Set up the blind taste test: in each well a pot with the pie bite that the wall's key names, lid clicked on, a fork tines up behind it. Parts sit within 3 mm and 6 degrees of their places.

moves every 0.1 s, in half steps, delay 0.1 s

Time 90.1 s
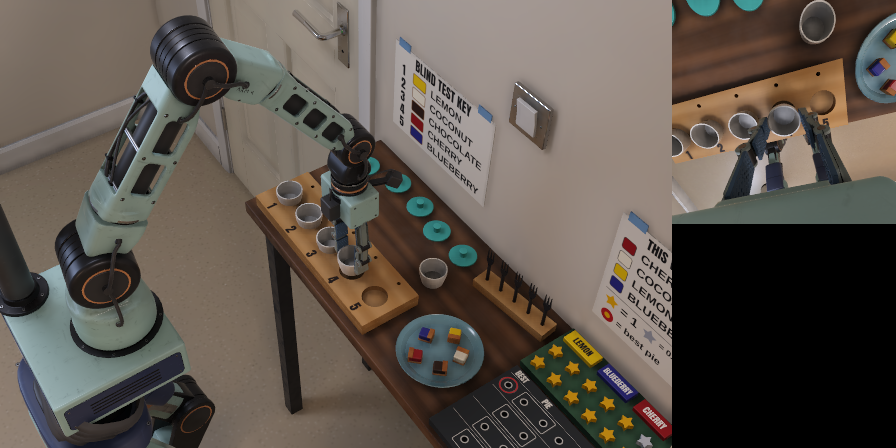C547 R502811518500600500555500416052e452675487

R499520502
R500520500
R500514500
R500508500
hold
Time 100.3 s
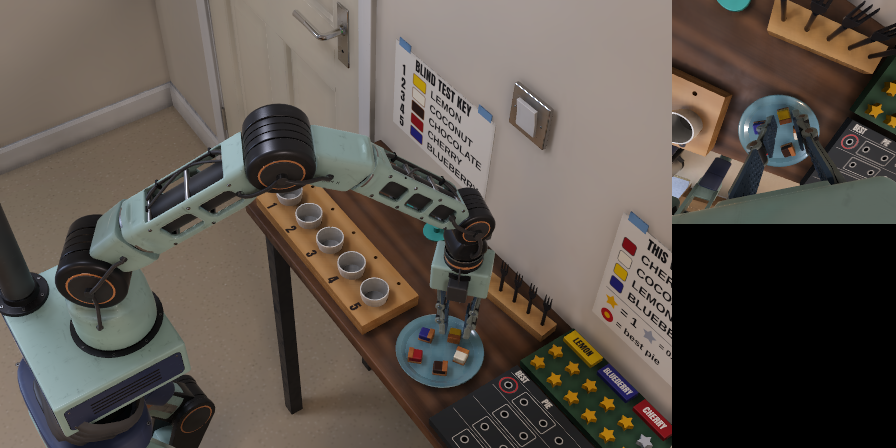C547 R547820483500600500596500473028e479696466

R500510500
hold
hold
hold
R500500500500500500493
hold
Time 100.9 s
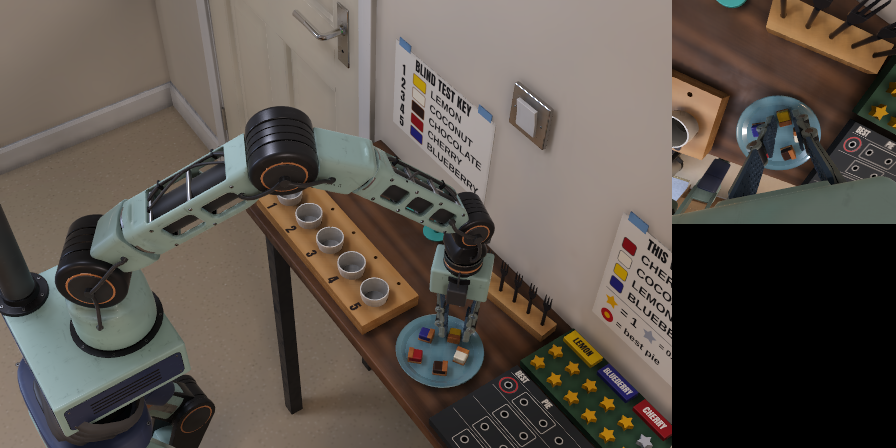C547 R547821483500600500596500473028e480697466

hold
hold
R499488502
R497468503
R483452517500494500500
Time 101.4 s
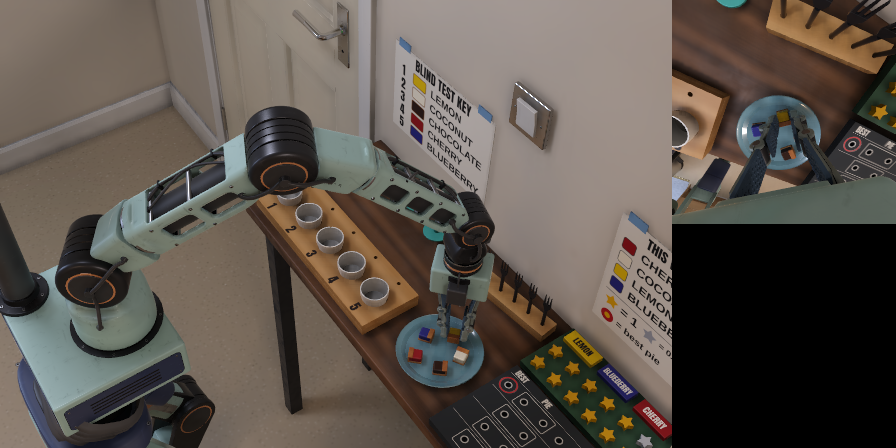C547 R547820483500600500596500473022e478695466

R461452541500488500500
R443460562500482500500e461456513
R435470572500480500500
R435478572500480500500
R434484576500478500500
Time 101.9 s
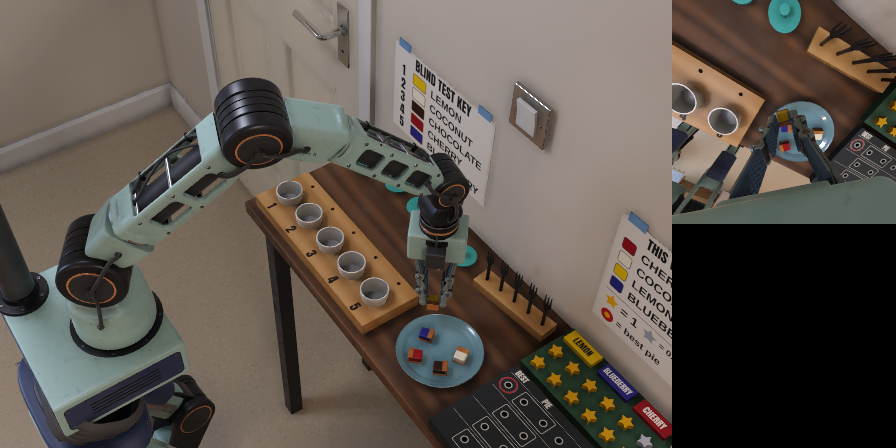C547 R534809497501600500599499487022e468684471

R432488575499478502500
R432490575501478503500
R431492577501478503500
R432494575500478500500
R430496574500478500500
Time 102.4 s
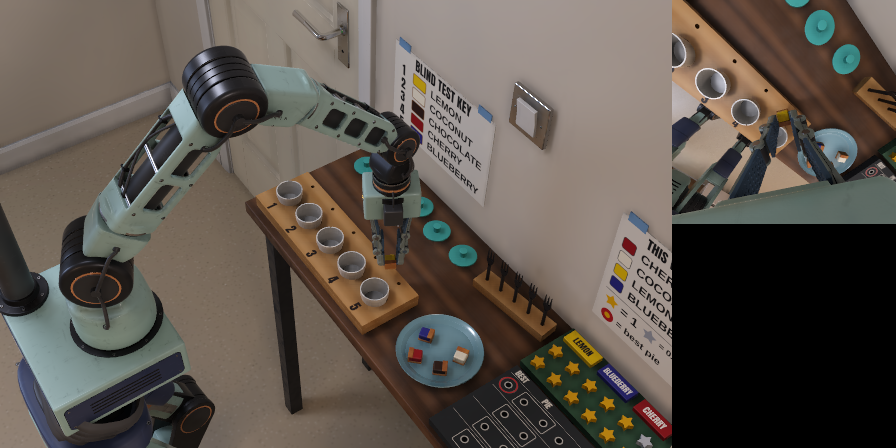C547 R516806517500600500600500508022e460679478

R429496576502478501500
R432498575501478503500
R431498577499478502500
R432500575500480500500
R431500577500480500500
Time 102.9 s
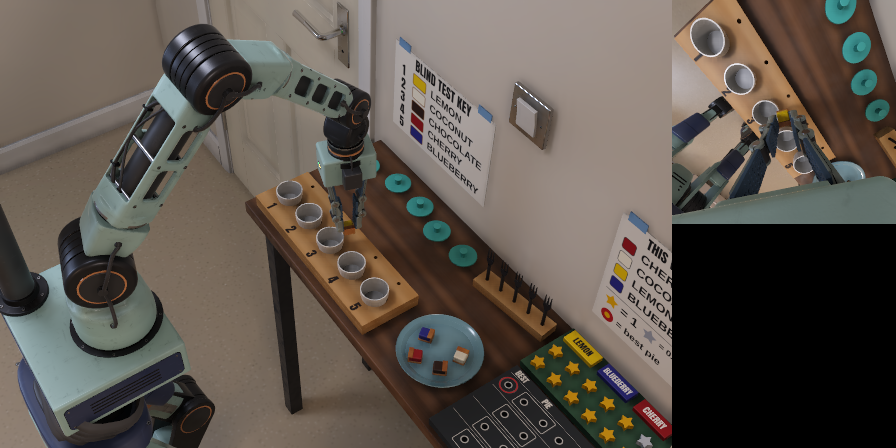C547 R497805538500600500596500528022e454677487

R431502577502478501500
R432504575502478501500
R432504573500478500500
R435504572500480500500
R447506557502484501500
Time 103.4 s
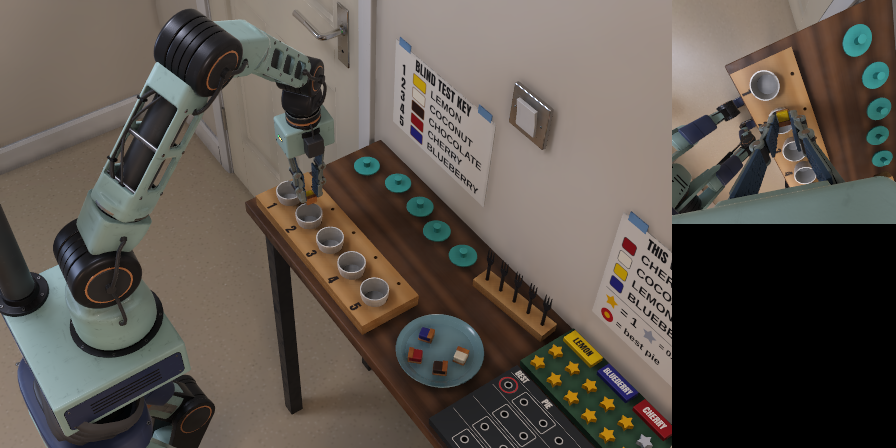C547 R478806558501600500588499547022e451679498

R461504541502488501500
R479502522
R492502510499498502500
hold
hold
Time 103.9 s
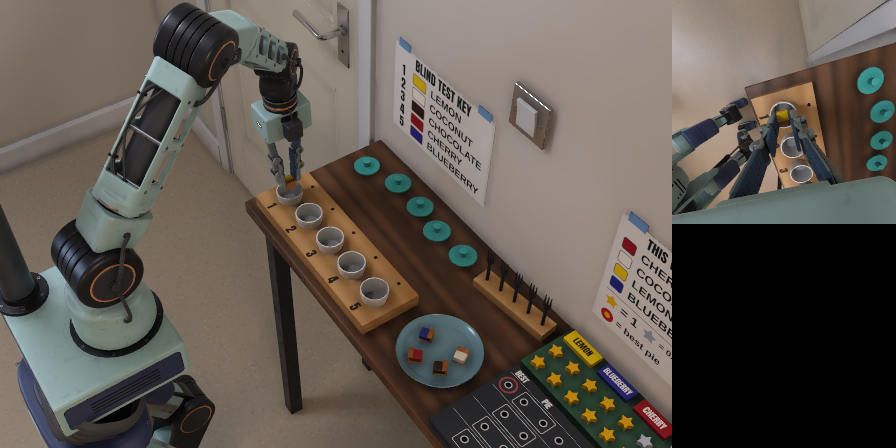C547 R471807566500600500584500554022e451681502

hold
hold
R500512496
R500522494
R500524494
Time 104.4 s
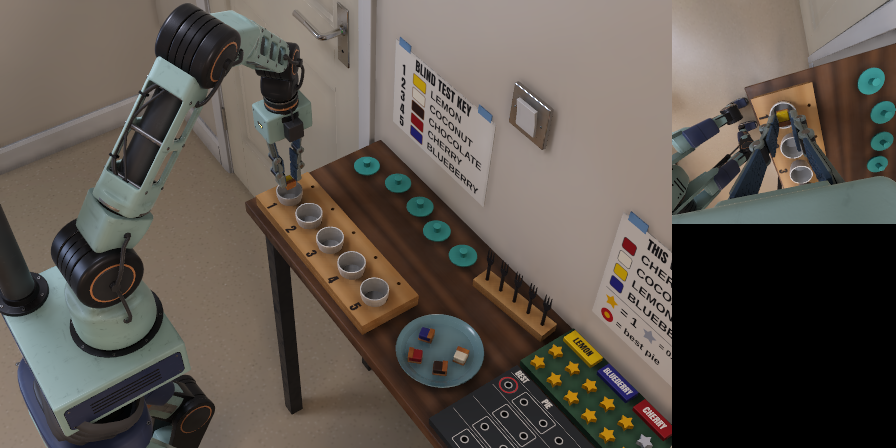C547 R471808566500600500585500553022e451681502

R501520498
R500514500
R500508500
hold
R500502500
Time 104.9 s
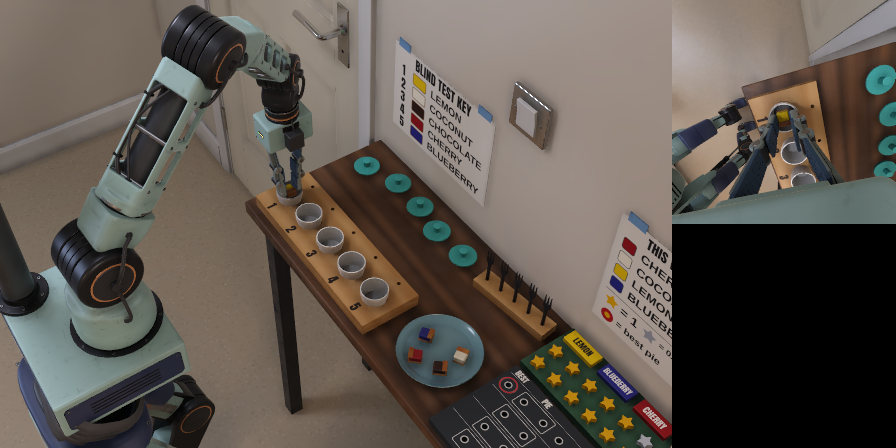C547 R471812565500600500584500553022e452683503

hold
hold
hold
R500498500500498500506
hold
hold
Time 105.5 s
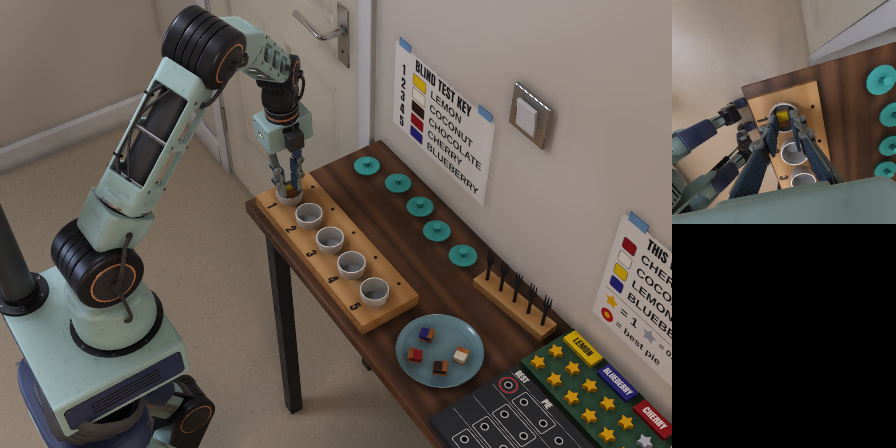C547 R471812565500600500584500554026e452683503

hold
R503490497500502500500
R507470492500504500500
R523460472500508500500
R545470442500518500500
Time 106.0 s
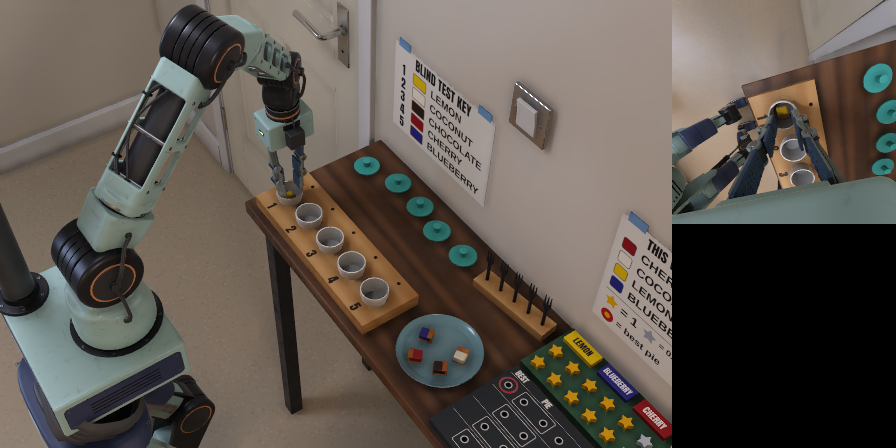C547 R473808564500600500585500552028e451680499

R562484425500524500500
R568492419500526500500
R569498417500526500500
R570500415500526500500
R569502417500526500500
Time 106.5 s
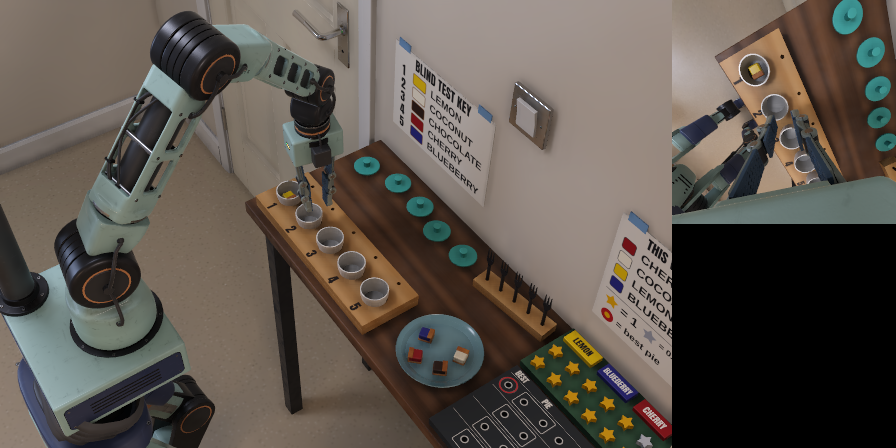C547 R490805543500600501595500532028e452676487

R568504419498526499500
R568506419498526499500
R571508417500526500500
R571508417500526500500
R569510417498526499500
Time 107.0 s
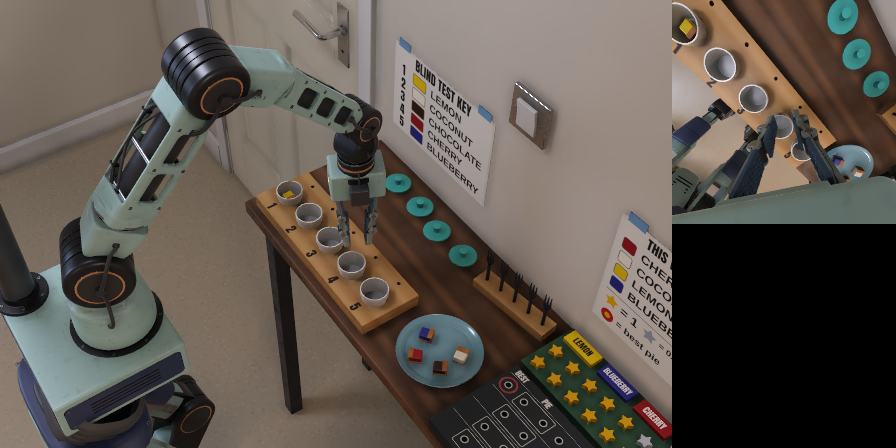C547 R509806520500600501600500507028e458677478

R569512417498526499500
R567512418500526500500
R570514415500528500500
R569516417499526497500
R568518419499526497500e534530466
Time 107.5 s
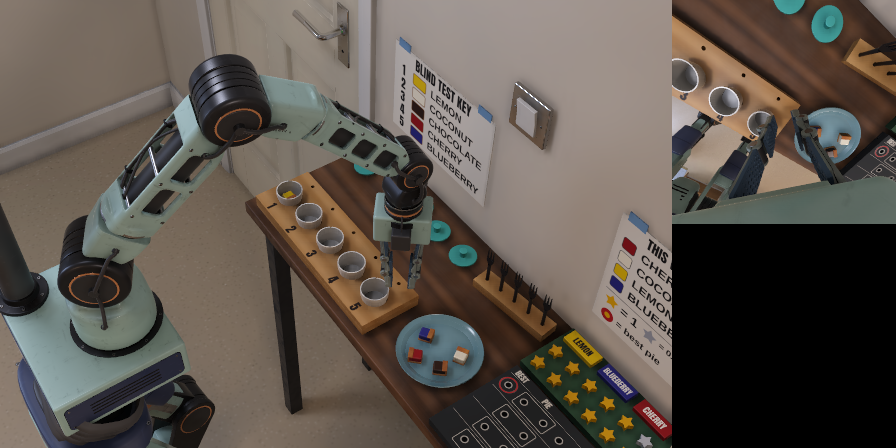C547 R527810498499600501598501482028e466683471

R568518419500526500500e537534464
R567522418500526500500e539536470
R564524424499524497500
R551524438499520497500
R537518456501514498500
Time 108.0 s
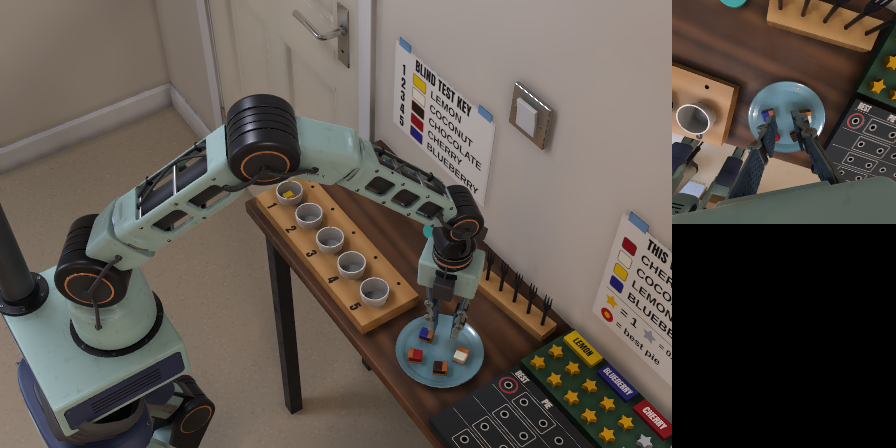C547 R545815476500600500592500460028e477693462

R522512476500508500500
hold
hold
hold
hold
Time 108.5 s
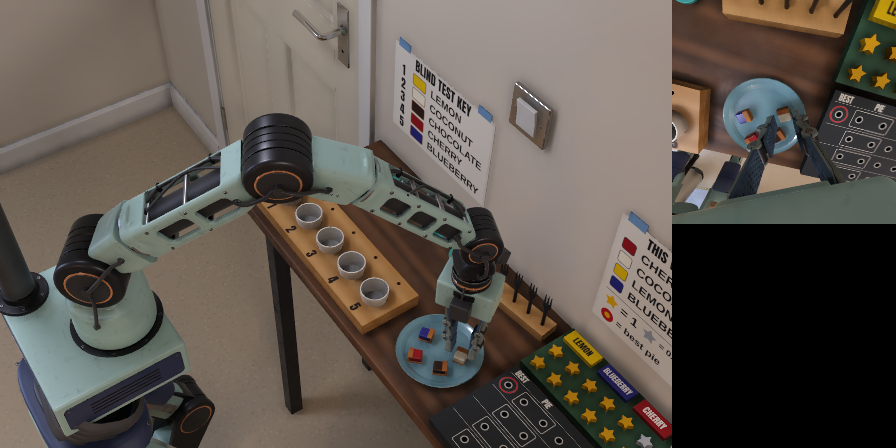C547 R549818472500600500589501455028e478696461

hold
R500508500
R499514502
R501516503
R502514501
R500510500
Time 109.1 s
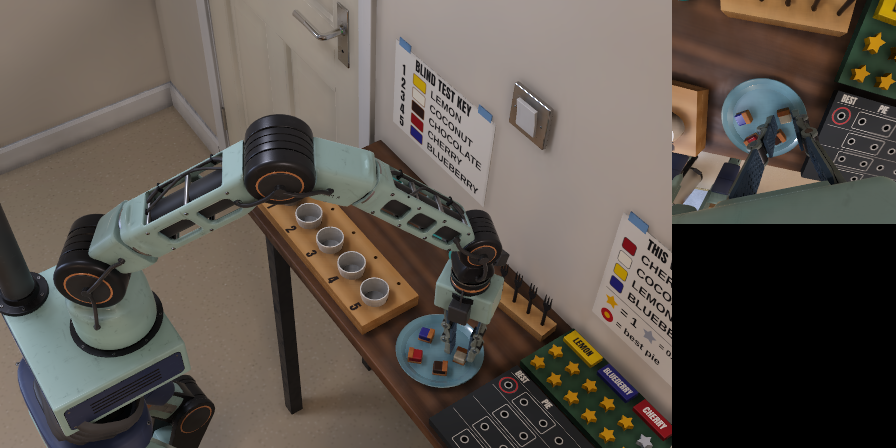C547 R549821472500600500589500455028e480697461

hold
R500502500
hold
hold
hold
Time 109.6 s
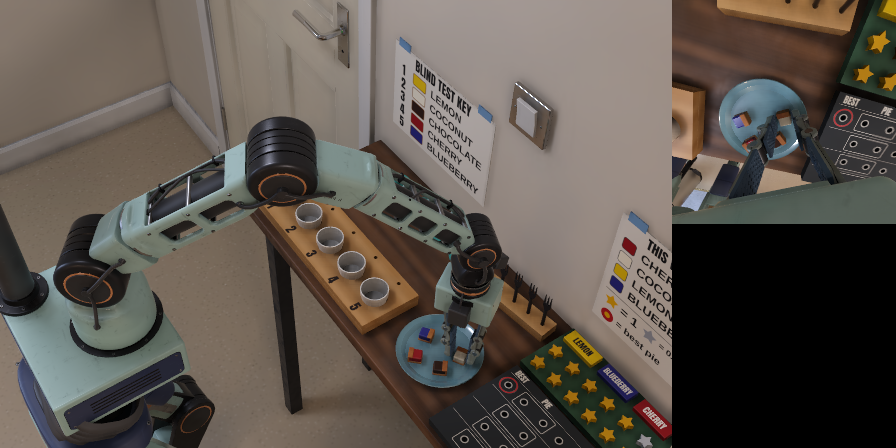C547 R549822472500600500589500455028e480697461

R500498500501498498494
hold
R500500500500500500500
hold
R500498500
R497478503500502500500
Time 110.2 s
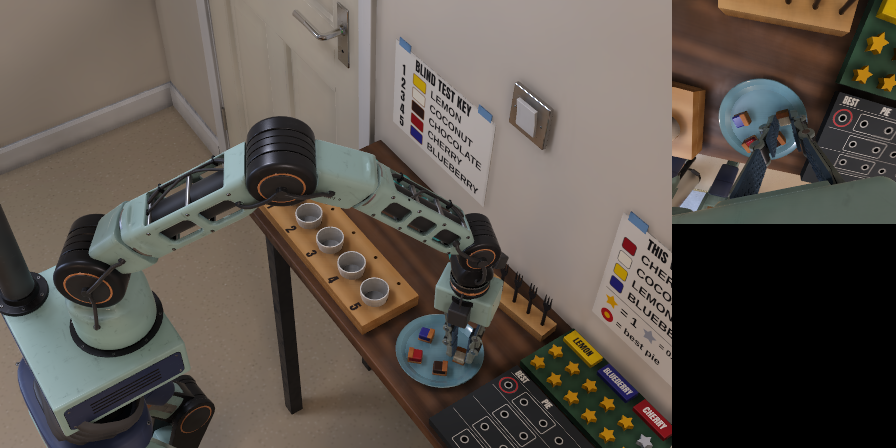C547 R549821472500600500590500456022e480697461

R493458508500506500500
R479454522500518500500
R467462537500530500500
R460474545500534500500
R459480547500536500500
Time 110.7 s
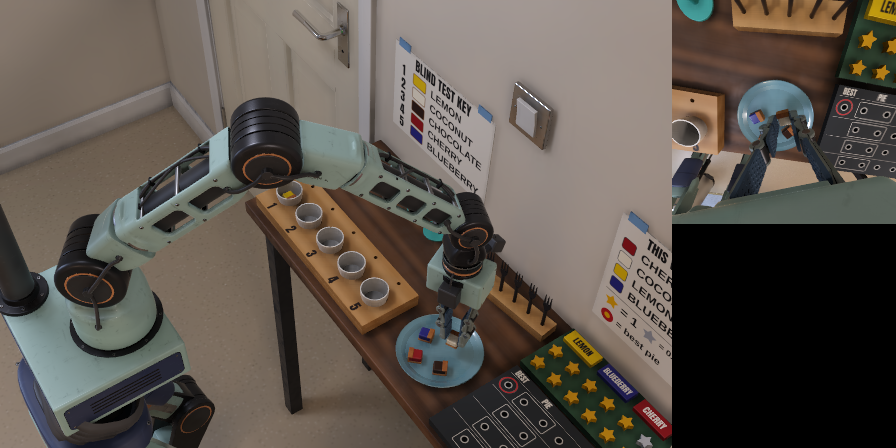C547 R544812478501600500581500441022e472688466

R462486546499536502500
R461488547501536503500
R459490549502536501500
R459490549500536500500
R459492547499536502500
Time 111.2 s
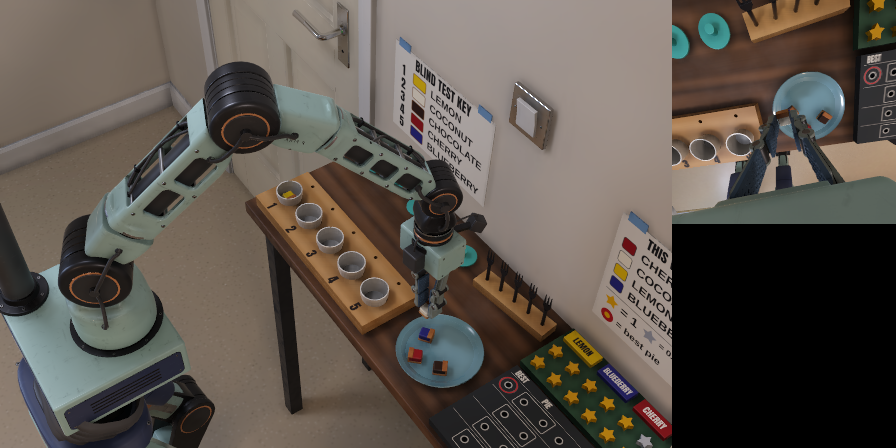C547 R533808491501600500557500418022e465682475

R460494545501536503500
R460494545502536501500
R459496547500536500500
R459496547500534500500
R459496547502536501500
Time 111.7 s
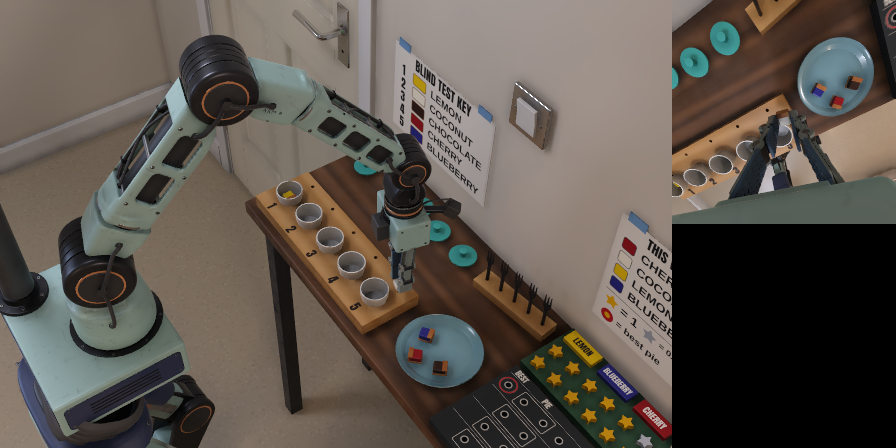C547 R522806503501600500526500403022e457678483

R460496545502536501500
R459496547499536502500
R459498549499536502500
R459498547500536500500
R462498546502536501500
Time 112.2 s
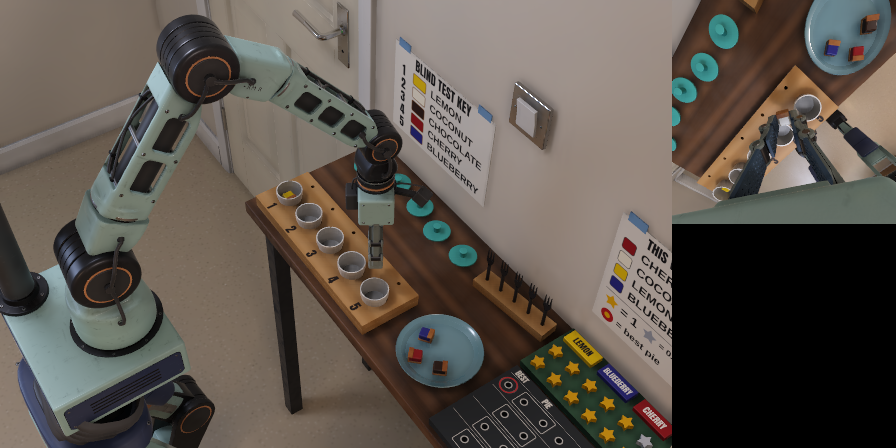C547 R510806516500600500491500400022e450676491

R460498545502536501500
R459500547500536500500
R459500547500536500500
R459500547500536500500
R460500545502536501500
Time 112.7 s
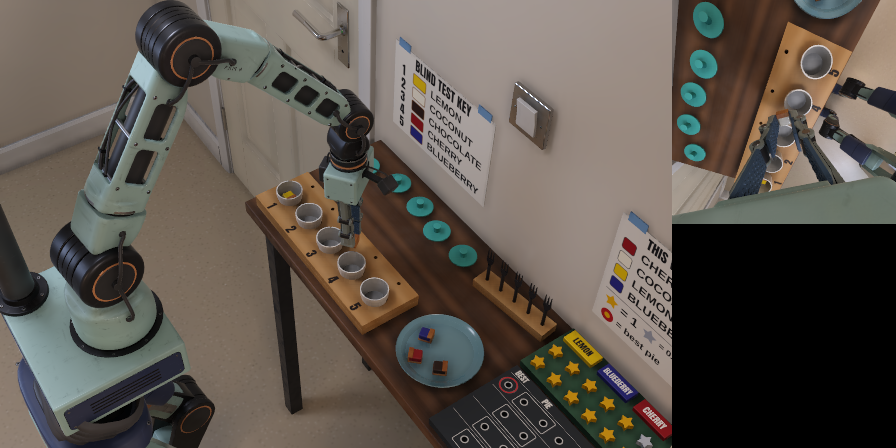C547 R500805529500600500458500409022e443675497

R459500549502536501500
R462502546500534500500
R459504547499536502500
R459502547502536501500
R463502544502534501500
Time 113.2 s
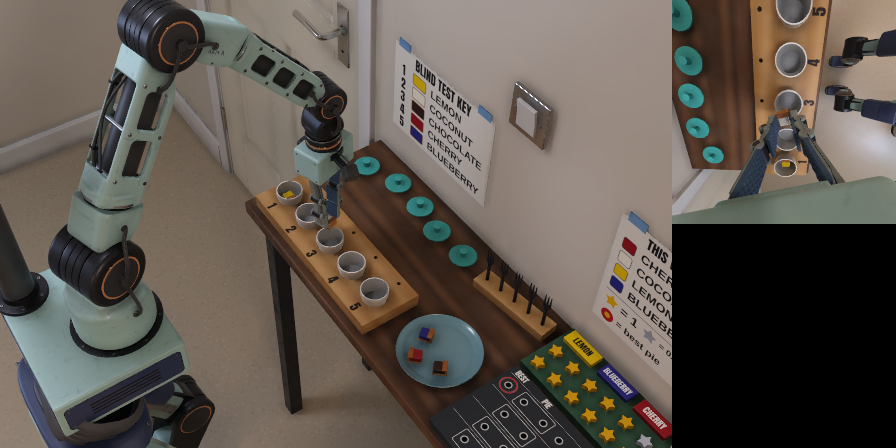C547 R489806541500600500430500428022e437675504

R464504540500532500500
R474504531500524500500
R482504521500516500500
R493502508
hold
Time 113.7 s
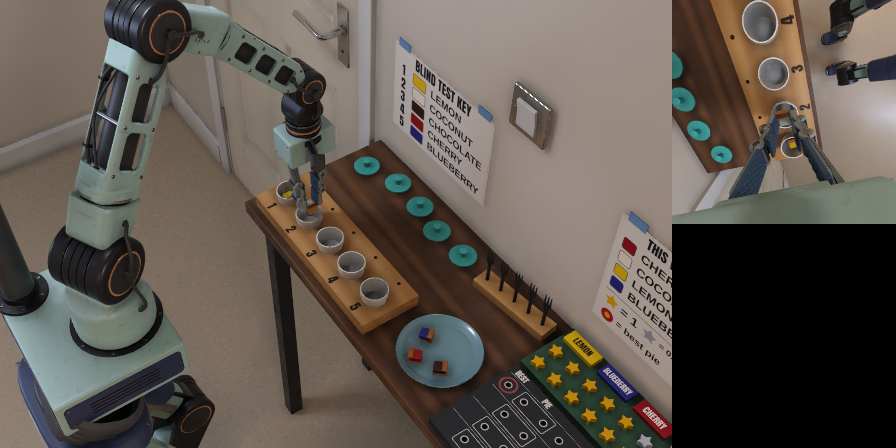C547 R481807550500600500416500446022e433676508

hold
hold
hold
R500510500
R501522498
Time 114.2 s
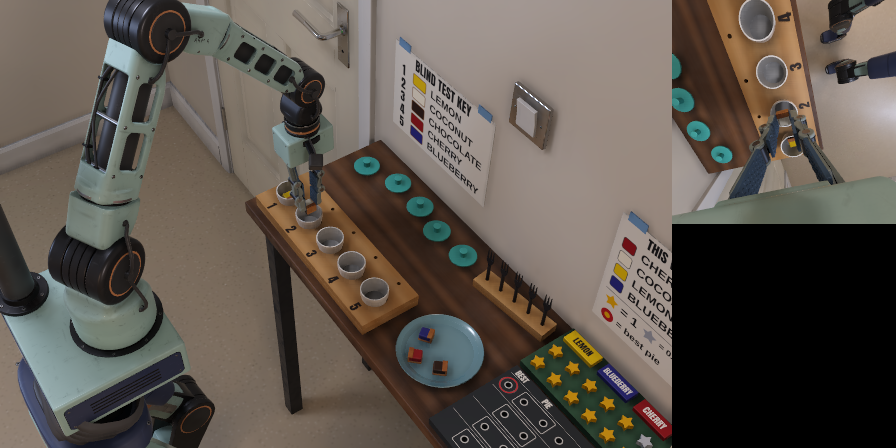C547 R481807550500600500416500446022e433676508

R501524498
R500518500
R499512502
R499508502
R500504500502500501500
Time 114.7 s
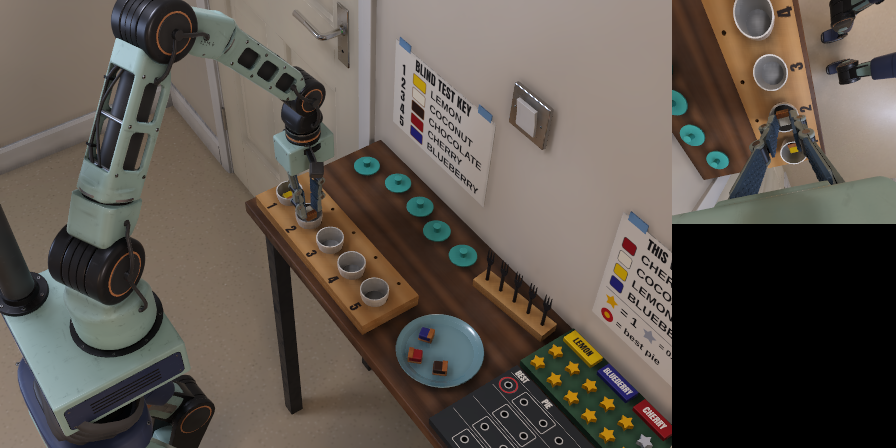C547 R482812550500600500416500446022e435678511

hold
R500500500
hold
hold
hold
R500500500500500500506
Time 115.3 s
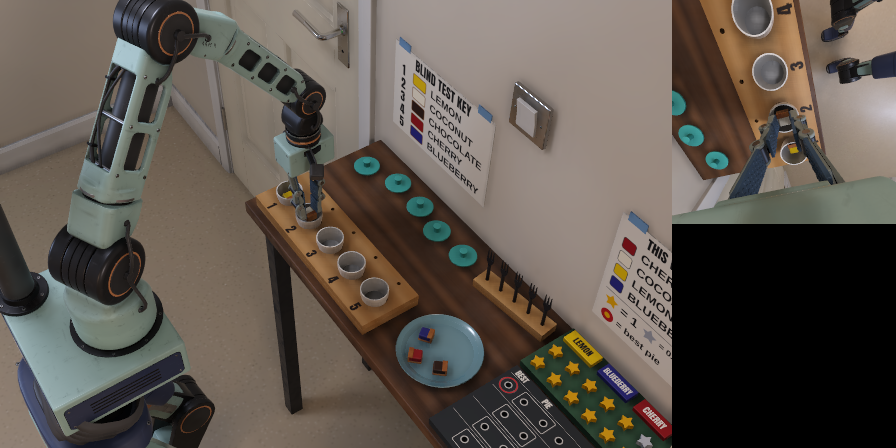C547 R481812550500600500416500446022e436678510

hold
hold
hold
R501490496
R506472489500498500500
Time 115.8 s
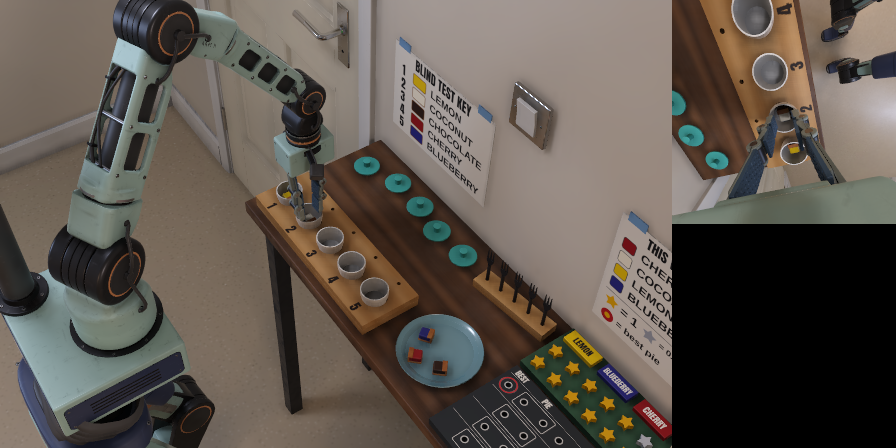C547 R481812550500600500416500446028e435677510

R519464471500492500500
R540472444500484500500
R553484426498478499500
R558494419498476499500
R556498416500476500500
